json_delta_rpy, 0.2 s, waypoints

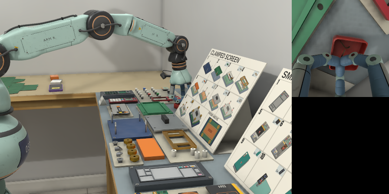R 680 214 31, 14 5 -99, 97 17 15, 0, tips 0 -8 132, 7 3 133, -7 4 133. Base. Camera 250 -1191 410, 18 95 -24, 98 -19 -1

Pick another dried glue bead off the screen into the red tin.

{"arm": {"position": {"x": -0.2, "y": -0.4, "z": -0.2}, "rotation": {"roll": -0.2, "pitch": 0.5, "yaw": -0.6}, "grip": 0.06, "thumb": {"thumb_x": 0.0, "thumb_y": -5.5, "thumb_z": 0.1}, "index": {"index_x": 4.6, "index_y": 2.7, "index_z": 0.3}, "middle": {"middle_x": -4.6, "middle_y": 3.2, "middle_z": 0.3}}, "base": {"forward": 0.2, "left": 0.3, "turn_left": 0.0}}
